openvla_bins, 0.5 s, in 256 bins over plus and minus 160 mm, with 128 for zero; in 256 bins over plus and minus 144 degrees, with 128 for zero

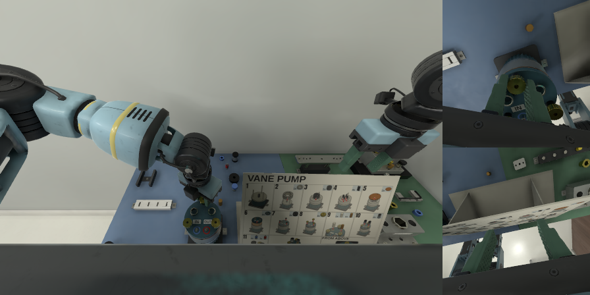R 330 44 378, 0 70 72, 100 1 -1, 60. L -56 159 490, 1 70 71, 84 38 -38, 25. Base. Head 0 46. Camera 623, 0 -70 -72

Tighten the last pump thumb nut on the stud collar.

128 128 128 128 128 128 140 128 128 128 129 154 155 92 128 128 128 128 128
